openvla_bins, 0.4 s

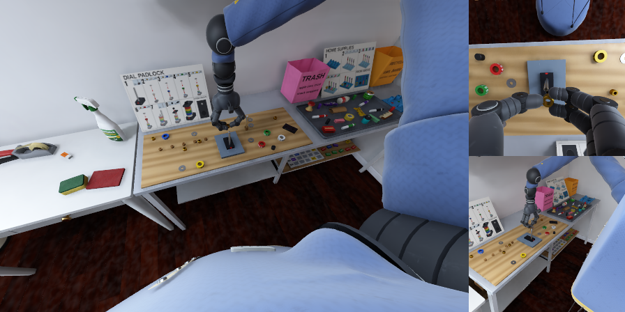R -29 -136 726, 3 63 78, -98 18 -11, 8, tips 0 -18 158, 15 12 159, -15 14 160. Base. Camera 638, 0 -61 -79

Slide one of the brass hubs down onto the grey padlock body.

127 127 128 129 126 130 0 128 128 128 128 128 128 128 128 128 128 128 128
